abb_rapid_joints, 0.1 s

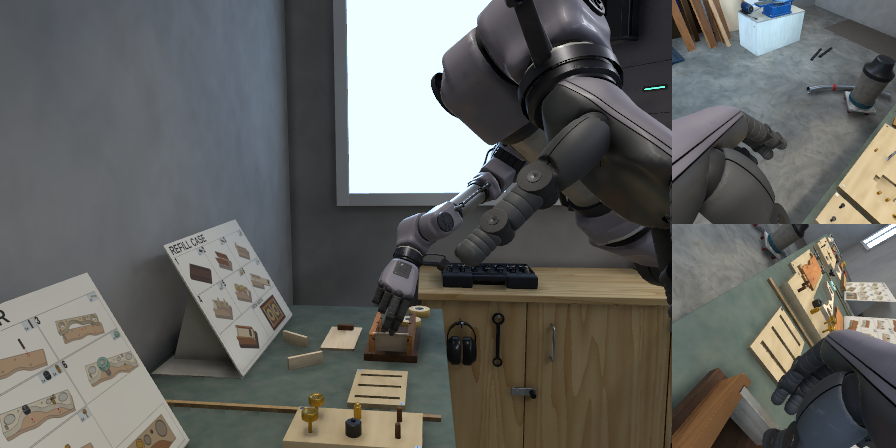R joints -42 47 117 56 -28 -62, 285 -382 72, 32 -16 -93, 49 87 2, 22, tips 15 29 124, 22 66 126, 5 65 125, -11 40 66, -27 37 59. L joints 33 5 94 -35 -108 118, 571 420 366, 63 13 -77, 49 -84 25, 96, tips 15 12 123, 26 -105 124, 5 -106 125, -16 -106 122, -40 -102 103. Torso joints 668. Base. Camera 793 647 439, -35 -93 -13, -93 36 -2
T_ROB_R: MoveAbsJ [-42.2,46.5,117.2,56.2,-28.5,-61.7], vmax, fine, tool0;
T_ROB_R: g_MoveTo 21.6;
T_ROB_R: Set_thumb [14.5,28.9,124.3];
T_ROB_R: Set_index [22.1,65.5,125.5];
T_ROB_R: Set_middle [5.0,65.4,125.3];
T_ROB_R: Set_ring [-11.3,40.3,66.1];
T_ROB_R: Set_little [-27.0,37.3,59.4];
T_ROB_L: MoveAbsJ [32.9,4.6,94.5,-35.1,-107.7,118.4], vmax, fine, tool0;
T_ROB_L: g_MoveTo 96.0;
T_ROB_L: Set_thumb [15.0,12.0,123.1];
T_ROB_L: Set_index [25.9,-105.4,124.4];
T_ROB_L: Set_middle [5.0,-106.2,125.3];
T_ROB_L: Set_ring [-16.1,-106.3,121.7];
T_ROB_L: Set_little [-39.7,-102.0,103.2];
Set_torso [667.7];
Set_base [0.0,0.0,0.0];

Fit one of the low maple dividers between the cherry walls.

T_ROB_R: MoveAbsJ [-39.6,52.8,118.1,63.0,-29.9,-64.0], vmax, fine, tool0;
T_ROB_R: g_MoveTo 22.0;
T_ROB_R: Set_thumb [14.6,28.6,124.3];
T_ROB_R: Set_index [21.9,65.8,125.5];
T_ROB_R: Set_middle [5.0,65.8,125.3];
T_ROB_R: Set_ring [-11.5,40.4,65.4];
T_ROB_R: Set_little [-27.4,37.7,58.8];
T_ROB_L: MoveAbsJ [33.0,4.6,94.4,-35.1,-107.6,118.4], vmax, fine, tool0;
Set_base [-0.2,-0.1,0.0];
